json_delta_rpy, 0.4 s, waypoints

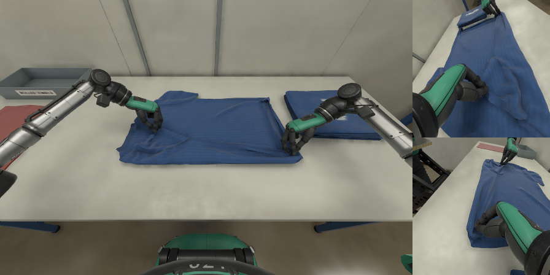R 425 -301 833, -46 8 -89, 18 98 -1, 0, tips 14 44 125, 23 45 124, 6 55 126, -10 43 56, -22 42 51. L 521 198 840, -23 -9 -97, -34 94 -1, 0, tips 15 -42 124, 24 -45 124, 7 -50 126, -10 -43 56, -22 -41 51. Base. Head 0 43. Camera 148 0 1262, 62 0 -79, 0 -100 0

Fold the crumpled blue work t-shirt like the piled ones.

{"right": {"position": {"x": 5.7, "y": 0.1, "z": -1.4}, "rotation": {"roll": 0.5, "pitch": 0.0, "yaw": 0.0}, "thumb": {"thumb_x": 7.6, "thumb_y": 42.3, "thumb_z": -27.7}, "index": {"index_x": -7.0, "index_y": -17.3, "index_z": -10.1}, "middle": {"middle_x": -2.1, "middle_y": -24.2, "middle_z": -15.3}, "ring": {"ring_x": -0.1, "ring_y": 0.3, "ring_z": -0.2}, "little": {"little_x": 0.4, "little_y": 0.0, "little_z": 0.0}}, "left": {"position": {"x": 9.4, "y": 0.7, "z": -3.9}, "rotation": {"roll": 0.5, "pitch": 0.0, "yaw": 0.0}, "thumb": {"thumb_x": 6.3, "thumb_y": -42.2, "thumb_z": -27.5}, "index": {"index_x": -7.8, "index_y": 17.9, "index_z": -10.6}, "middle": {"middle_x": -4.0, "middle_y": 23.6, "middle_z": -15.6}, "ring": {"ring_x": -0.5, "ring_y": 0.5, "ring_z": 0.5}, "little": {"little_x": 0.4, "little_y": 0.1, "little_z": 0.2}}, "head": {"pan": -0.1, "tilt": -0.1}}
